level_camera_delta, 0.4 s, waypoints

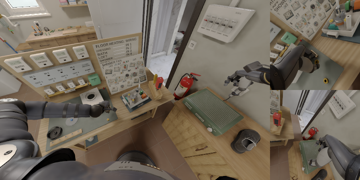R 454 329 283, 0 100 0, 28 0 96, 37, tips 15 11 124, 15 82 126, 6 44 74, -10 40 66, -22 39 60. L -214 665 345, 0 100 1, 5 1 -100, 6, tips 15 -32 125, 15 -61 126, 7 -44 69, -10 -41 61, -21 -40 55. Base. Head 8 50. Camera 717, 0 77 64, 100 0 0

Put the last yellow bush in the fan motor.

R500501501500500500499t500500500i500501500m500500500r500500500l500500500 L626452588500500501494t500493498i501507498m500500500r500500500l501500501 B500500500
